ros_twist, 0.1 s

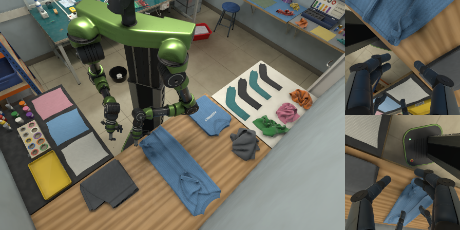R 268 -86 960, -1 10 -99, -100 7 2, 49, tips 0 -34 145, 12 33 147, -12 33 147. L 258 64 959, -2 -6 -100, 98 18 -3, 49, tips 0 34 146, 12 -33 147, -12 -32 147. Base. Camera 744 373 2160, -53 -10 -84, -28 96 7

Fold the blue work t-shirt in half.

right_twist: {linear: {x: -0.009, y: -0.031, z: 0.008}, angular: {x: -0.19, y: -0.03, z: 0.32}}
right_gripper: {position: 0.050}
right_thumb: {thumb_x: 0.000, thumb_y: 0.000, thumb_z: 0.000}
right_index: {index_x: 0.000, index_y: 0.000, index_z: 0.000}
right_middle: {middle_x: 0.000, middle_y: 0.000, middle_z: 0.000}
left_twist: {linear: {x: -0.008, y: 0.003, z: 0.016}, angular: {x: 0.09, y: -0.05, z: -0.29}}
left_gripper: {position: 0.049}
left_thumb: {thumb_x: 0.000, thumb_y: 0.000, thumb_z: 0.000}
left_index: {index_x: 0.000, index_y: 0.000, index_z: 0.000}
left_middle: {middle_x: 0.000, middle_y: 0.000, middle_z: 0.000}
cmd_vel: {linear: {x: 0.000, y: 0.000}, angular: {z: 0.00}}
